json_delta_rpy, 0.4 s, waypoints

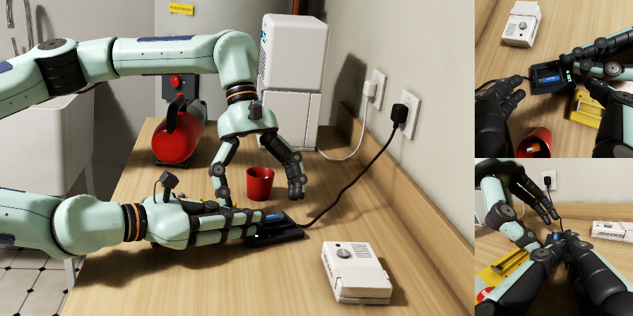R 502 699 45, 34 93 -12, 93 -35 -11, 0, tips 0 23 174, 15 29 192, -15 27 192. L 501 761 61, 52 -21 -83, -49 -87 -8, 114, tips 0 68 177, 15 -68 178, -15 -68 178. Camera 982 137 460, -61 70 -38, 73 68 6

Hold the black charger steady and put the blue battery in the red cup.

{"right": {"position": {"x": 3.2, "y": -3.0, "z": -19.8}, "rotation": {"roll": -1.6, "pitch": 1.6, "yaw": -0.6}, "thumb": {"thumb_x": 0.0, "thumb_y": 20.4, "thumb_z": -20.7}, "index": {"index_x": 0.0, "index_y": -11.5, "index_z": -1.1}, "middle": {"middle_x": 0.0, "middle_y": -6.5, "middle_z": -1.2}}, "left": {"position": {"x": -7.1, "y": 5.7, "z": 13.2}, "rotation": {"roll": -0.1, "pitch": 0.1, "yaw": 0.0}, "thumb": {"thumb_x": 0.0, "thumb_y": 1.0, "thumb_z": -0.2}, "index": {"index_x": 0.0, "index_y": 0.1, "index_z": 0.1}, "middle": {"middle_x": 0.0, "middle_y": -0.1, "middle_z": 0.1}}}
